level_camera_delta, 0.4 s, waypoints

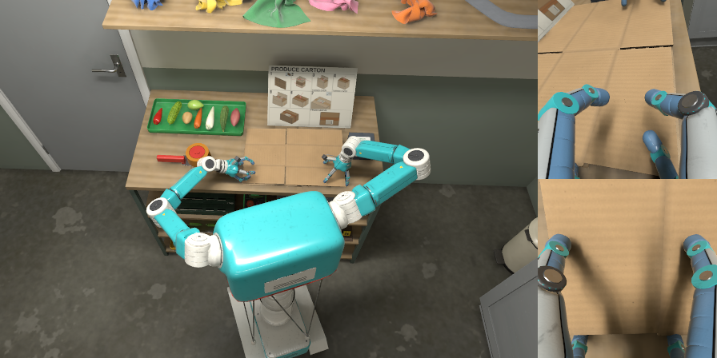R 312 1620 1070, -18 98 2, 74 12 67, 126, tips 0 -73 123, 73 0 123, 0 73 123, -73 0 123. L -85 1594 1071, 86 47 19, 43 -48 -76, 105, tips 0 32 123, 32 0 123, 0 -87 116, -32 0 123. Base. Camera 1642, 0 84 54, 100 0 0

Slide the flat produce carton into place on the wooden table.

R498500500500500500500t500501500i500500501m500499500r500500500 L502504500498500499507t500500500i500500500m500493495r500500500 B500500500
